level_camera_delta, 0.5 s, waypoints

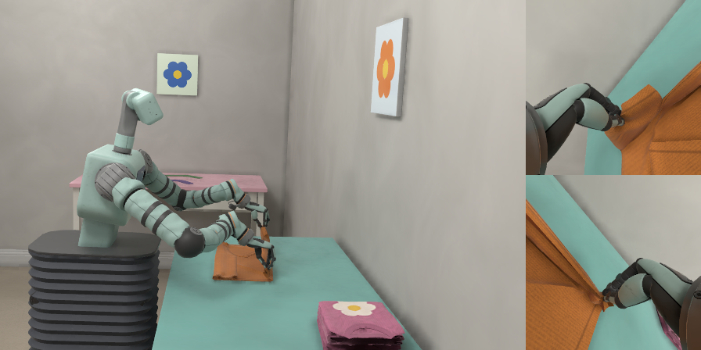R 44 607 2001, 25 97 -5, 97 -25 2, 0, tips 11 32 104, 17 35 103, 4 40 105. L 24 546 2334, 26 96 6, -97 26 -2, 0, tips 13 -33 105, 18 -43 106, 4 -39 104. Base. Camera 656, 1 14 99, 100 -4 0

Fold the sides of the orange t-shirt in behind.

R481507499500500488500t508536479i497481487m501487492 L444523499500500488501t506462477i496526485m500510494 B500499501
